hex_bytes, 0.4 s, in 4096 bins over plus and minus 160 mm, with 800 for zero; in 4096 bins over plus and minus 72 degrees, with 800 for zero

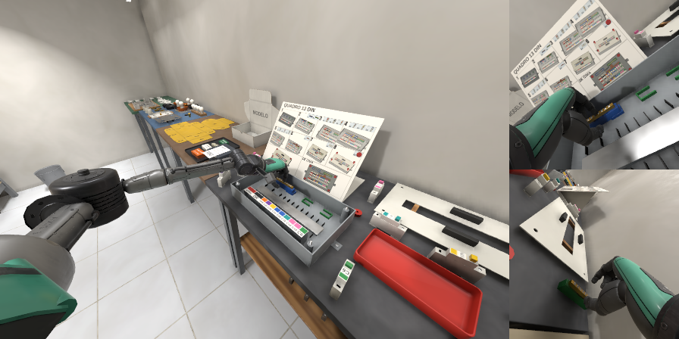R 741 388 156, 18 84 51, -44 -39 81, 17, tips 15 24 125, 15 69 125, 6 43 74, -10 40 66, -21 39 60. L 80 405 520, 25 95 20, -74 32 -59, 12, tips 15 -28 124, 15 -66 125, 6 -44 74, -10 -40 66, -21 -39 59. Base. Head 23 26. Camera 444, -3 55 84, 100 5 0

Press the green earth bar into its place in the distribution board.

88576E93F7FC8047F7D908078318088047F080D800800800800800800800800800800800800800800800DCB800800800800800800800800800800800800800800800800800800800800
